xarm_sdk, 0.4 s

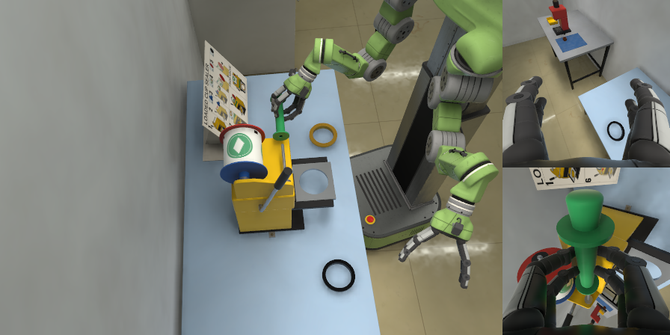R 520 -71 360, 67 23 -70, -74 19 -65, 20, tips 18 -17 146, 18 18 145, -18 18 146, -18 -18 145. L 363 608 532, 57 58 -59, 71 -70 0, 126, tips 18 74 147, 18 -74 147, -18 -74 147, -18 74 147. Base. Camera 811 810 1667, -9 -48 -87, -95 31 -7
right.set_servo_cartesian([520.0, -70.7, 359.6, -137.4, 17.3, -89.0])
right.set_gripper_position(133)
right.move_thumb(18.2, -17.3, 145.5)
right.move_index(18.4, 18.5, 145.3)
right.move_middle(-18.4, 18.4, 145.7)
right.move_ring(-18.4, -17.8, 145.5)
left.set_servo_cartesian([363.4, 607.8, 532.3, -179.8, -54.2, 45.2])
left.set_gripper_position(850)
left.move_thumb(18.4, 74.0, 146.6)
left.move_index(18.4, -74.1, 146.5)
left.move_middle(-18.4, -74.0, 146.6)
left.move_ring(-18.4, 74.0, 146.6)
base.move(0.0, 0.0, 0.0)

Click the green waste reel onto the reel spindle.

right.set_servo_cartesian([521.9, -59.1, 351.2, -137.3, 18.1, -89.1])
right.set_gripper_position(32)
right.move_thumb(18.1, 1.9, 137.3)
right.move_index(18.4, -9.5, 132.2)
right.move_middle(-18.4, -11.1, 130.9)
right.move_ring(-18.4, 10.6, 130.9)
left.set_servo_cartesian([364.4, 608.1, 531.8, -179.8, -54.2, 45.2])
left.move_middle(-18.4, -74.1, 146.5)
base.move(-0.1, -0.1, 0.0)
